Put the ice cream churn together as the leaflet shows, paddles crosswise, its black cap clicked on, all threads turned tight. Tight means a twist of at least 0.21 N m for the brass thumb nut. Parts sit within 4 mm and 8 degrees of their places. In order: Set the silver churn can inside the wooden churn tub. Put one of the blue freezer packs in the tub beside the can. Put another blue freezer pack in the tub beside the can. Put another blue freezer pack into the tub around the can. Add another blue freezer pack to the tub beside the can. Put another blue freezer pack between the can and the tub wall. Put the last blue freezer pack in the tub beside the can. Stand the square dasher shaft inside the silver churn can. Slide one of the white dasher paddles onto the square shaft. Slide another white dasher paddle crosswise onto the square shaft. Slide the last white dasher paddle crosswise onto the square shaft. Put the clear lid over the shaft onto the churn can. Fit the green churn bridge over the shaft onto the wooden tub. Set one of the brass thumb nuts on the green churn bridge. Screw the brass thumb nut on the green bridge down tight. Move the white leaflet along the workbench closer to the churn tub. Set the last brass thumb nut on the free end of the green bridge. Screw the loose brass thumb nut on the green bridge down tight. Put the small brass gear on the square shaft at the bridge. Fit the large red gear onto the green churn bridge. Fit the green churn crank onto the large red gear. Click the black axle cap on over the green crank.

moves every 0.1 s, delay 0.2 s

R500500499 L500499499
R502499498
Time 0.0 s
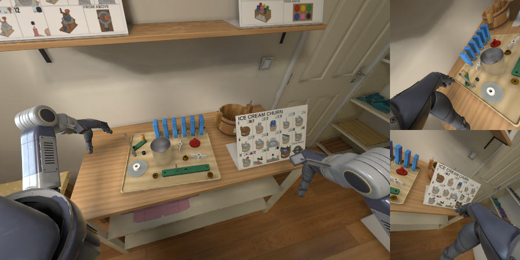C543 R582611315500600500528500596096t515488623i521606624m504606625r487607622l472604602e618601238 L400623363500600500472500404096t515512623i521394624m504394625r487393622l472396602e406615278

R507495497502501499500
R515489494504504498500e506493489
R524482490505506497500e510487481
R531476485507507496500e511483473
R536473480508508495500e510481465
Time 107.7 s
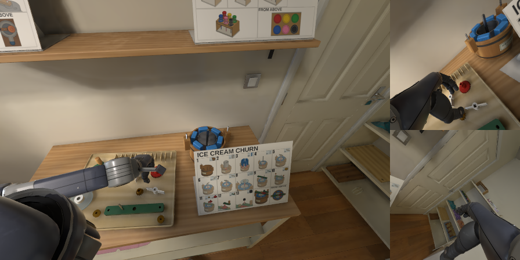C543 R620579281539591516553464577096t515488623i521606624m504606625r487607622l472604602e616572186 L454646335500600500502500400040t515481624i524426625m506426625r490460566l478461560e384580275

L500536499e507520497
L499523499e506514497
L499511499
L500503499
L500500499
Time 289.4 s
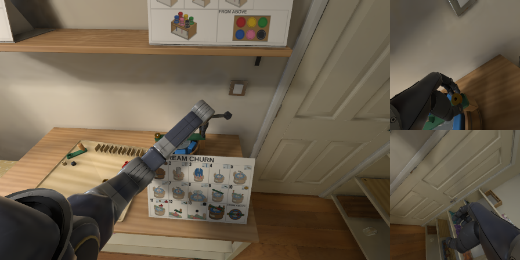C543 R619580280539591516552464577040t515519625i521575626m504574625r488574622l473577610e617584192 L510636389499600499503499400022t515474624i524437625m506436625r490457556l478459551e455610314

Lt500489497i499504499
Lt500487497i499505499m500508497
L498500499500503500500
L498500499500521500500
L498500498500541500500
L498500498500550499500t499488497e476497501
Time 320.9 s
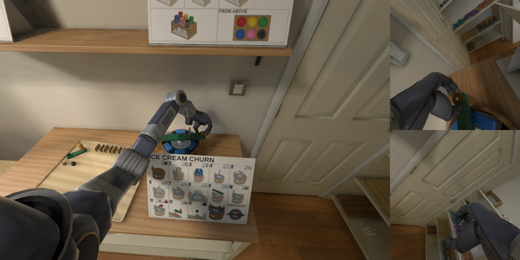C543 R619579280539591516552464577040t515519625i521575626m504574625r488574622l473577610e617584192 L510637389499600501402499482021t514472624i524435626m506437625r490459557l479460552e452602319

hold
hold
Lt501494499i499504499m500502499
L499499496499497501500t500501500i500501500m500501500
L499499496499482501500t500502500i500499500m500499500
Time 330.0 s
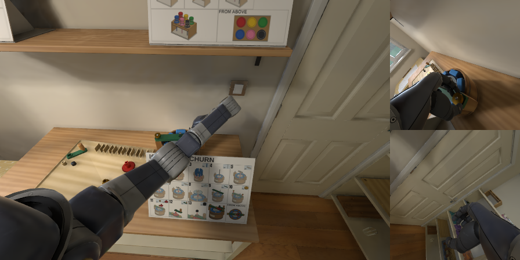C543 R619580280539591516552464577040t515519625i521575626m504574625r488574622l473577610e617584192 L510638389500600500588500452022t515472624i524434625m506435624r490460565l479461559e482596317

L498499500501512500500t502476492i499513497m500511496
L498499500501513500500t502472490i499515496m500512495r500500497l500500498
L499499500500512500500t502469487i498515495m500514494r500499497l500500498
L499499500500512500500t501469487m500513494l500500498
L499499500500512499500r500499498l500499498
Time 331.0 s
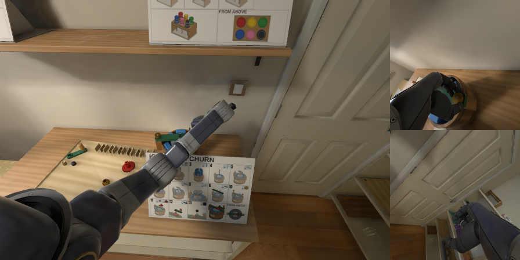C543 R619580280539591516552464577040t515519625i521575626m504574625r488574622l473577610e617584193 L510638389500600500565500424020t517471624i524435625m505436624r490459557l479459552e473605314

L499499500500504500500
L499499500500509500500r500498499
L499499500500513500500
L499499500500514500500
L498499499500514500500t497470487e486506499
L498499499500514499500
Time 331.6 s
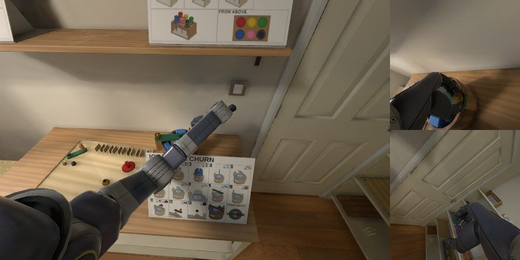C543 R619580280539591516552464577040t515519625i521575626m504574625r488574622l473577610e617584193 L510638389499600500556500417020t517471624i524436625m505436624r490457556l478458551e471607314

L499499500500511499500
L499499500500506500500t495470487
hold
hold
L498499499500505500500
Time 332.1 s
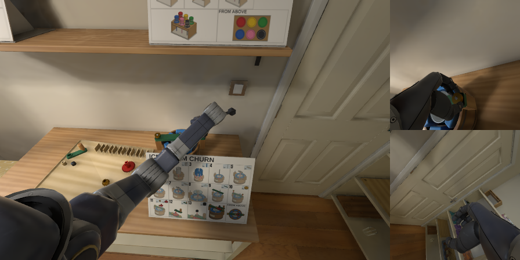C543 R619579280539591516552464577040t515519625i521575626m504574625r488574622l473577610e617584192 L510637389500600500539500408019t518470624i523436625m505436624r490457556l478458551e465610313

L498499499500509500500t494470487
L498499499500511500500
L498499499500510499500
L498499499500506499500t493471487
L498499499500503500500
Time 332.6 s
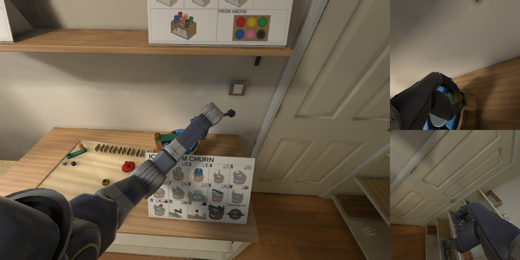C543 R619580280538591516553464577040t515519625i521575626m504574625r488574622l473577610e617584192 L510637389499600500529500404019t518470624i523435625m505436624r490457556l478458551e463611312

Lt492471487
hold
hold
L498499499500505500500t491471487m501513494
L498499499500510500500
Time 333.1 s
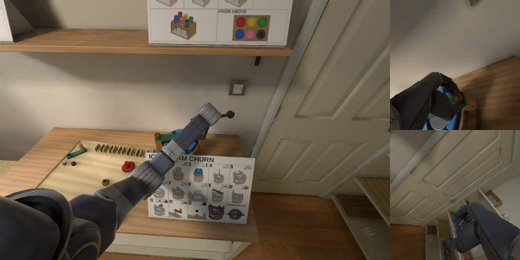C543 R619580280539591516553464577040t515519625i521575626m504574625r488574622l473577610e616584192 L510637389499600500524500403019t518470624i523435625m505436624r490457556l478458551e462612311

L498499499500511499500
L498499499500510499500t489471487
L498499499500507500500
hold
hold
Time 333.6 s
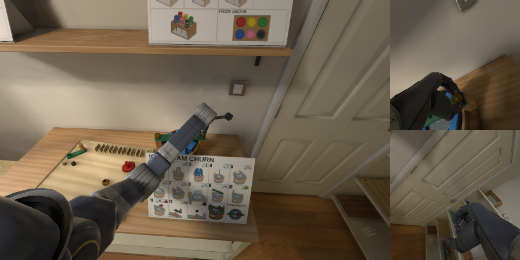C543 R619580280539591516552464577040t515519625i521575626m504574625r488574622l473577610e617584192 L510637389500600500510500400020t518470624i523435625m505436624r490457556l478458551e459613310

L498499499500506500500
L498499499500510500500
L498499499500511500500
L498499499500511500500
hold
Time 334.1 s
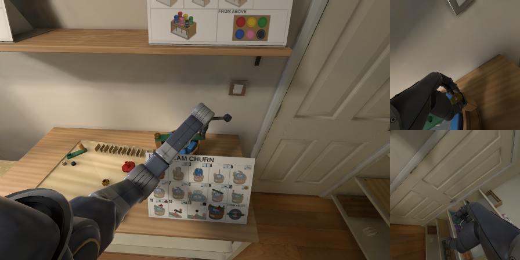C543 R619580280538591516553464577040t515519625i521575626m504574625r488574622l473577610e616584192 L510637389499600500501500400020t518470624i523435625m505436624r490457556l478458551e458614310

L497499499500503499500
hold
L498499499500502500500
Lt495478492i499511497m501510496
Lt496492498i500504499m500504499
Lt499501500i500499500m500499500
Lt498502500i500498500m500498500
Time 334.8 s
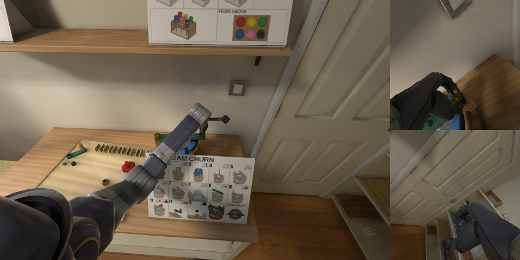C543 R619580280539591516553464577040t515519625i521575626m504574625r488574622l473577610e616584192 L510637389500600501493500400020t519470624i523435625m505436624r490457556l478458551e456614309

Lt498503500i500497500m500496500
Lt498504500i500496500m500496500
Lt497508500i500493500m500492500r500502504l501502502
Li500495500m501494500l501503503
Lt497504500r500502507l500502505
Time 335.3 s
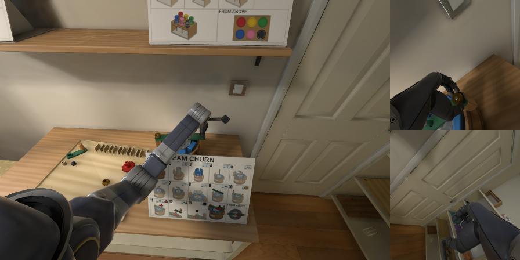C543 R619579280539591516552464577040t515519625i521575626m504574625r488574622l473577610e617584192 L510637389499600500492500400028t519474624i524431625m505432625r490457556l478458551e457614310

Lr500500504
Lr500500504l500500502
Ll501500502
Lr500500502
Lr500500502l500500502
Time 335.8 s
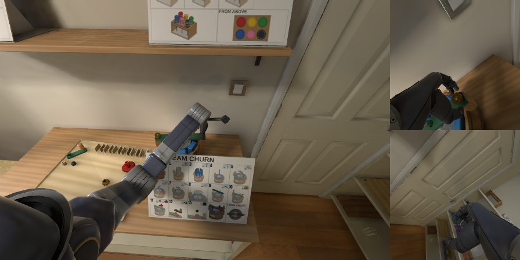C543 R619579280539591516552464577040t515519625i521575626m504574625r488574622l473577610e617584192 L510637389500600500492500400040t515481624i524426625m506426625r490459564l478461557e457614309

Ll500500502
L498498499r500501501
L498491499
L499481500
L500469500
L499462499
L499466499
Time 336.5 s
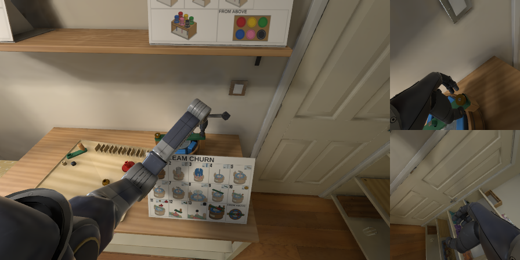C543 R619579280539591516552464577040t515519625i521575626m504574625r488574622l473577610e617584192 L510632389500600500492500400040t515481624i524426625m506426625r490460566l479461559e457613311

L499476499499500500500e501487511
L499487499e499491507
hold
hold
hold
